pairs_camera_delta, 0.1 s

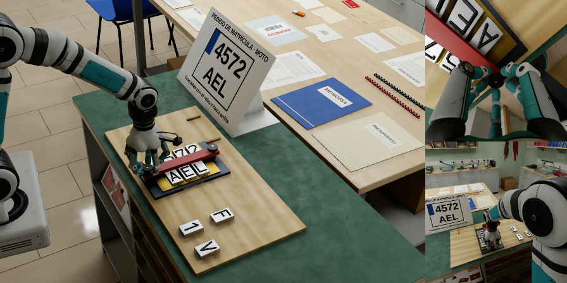R -190 73 1635, -1 79 61, -95 18 -25, 40, tips 0 -27 146, 26 -8 146, 17 22 146, -16 23 146, -26 -8 146. Base. Camera 1990, 1 -79 -62

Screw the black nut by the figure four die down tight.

position x=+0 y=+0 z=+0 rotation rx=+0.0 ry=+0.2 rz=+0.2 grip=-1 thumb thumb_x=+0 thumb_y=+1 thumb_z=+0 index index_x=-1 index_y=+1 index_z=+0 middle middle_x=+0 middle_y=+0 middle_z=+0 ring ring_x=+1 ring_y=-1 ring_z=+0 little little_x=+0 little_y=+0 little_z=+0 | base forward=+0 left=+0 turn_left=+0.0
